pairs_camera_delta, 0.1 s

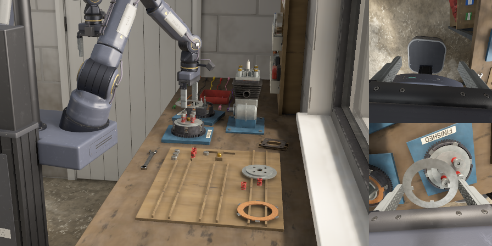R 19 -84 1985, 0 95 31, -36 28 -89, 106. L -348 -266 2014, 0 95 31, 94 11 -31, 110. Base. Camera 668, 0 -95 -31

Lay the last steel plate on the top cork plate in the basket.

R: position x=-1 y=-22 z=+51 rotation rx=+0.4 ry=+1.1 rz=+0.4 grip=-10 | L: position x=+0 y=+0 z=+0 rotation rx=+0.0 ry=+0.0 rz=-0.1 | base forward=+0 left=+0 turn_left=+0.0
